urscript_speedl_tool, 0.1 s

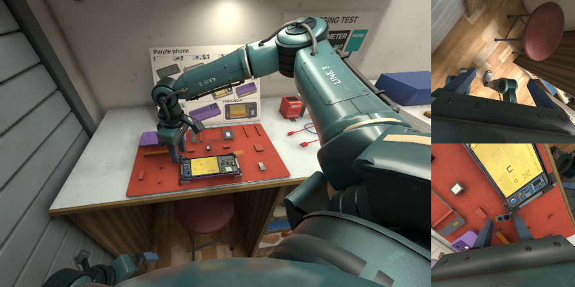R -119 400 399, -1 100 -1, -25 -1 -97, 44. L -219 601 121, 24 92 31, 72 -38 58, 110. Base. Head -37 42. Camera 1290, 0 67 75, 100 0 0

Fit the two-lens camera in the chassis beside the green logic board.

speedl(in_tool([0.000, 0.000, 0.020, 0.00, 0.00, 0.00]), a=5) # right
rq_move(154) # right
speedl(in_tool([0.000, 0.000, 0.000, 0.00, 0.00, 0.00]), a=5) # left
rq_move(0) # left
set_base([0.000, 0.000, 0.00])
set_head([0.00, 0.00])
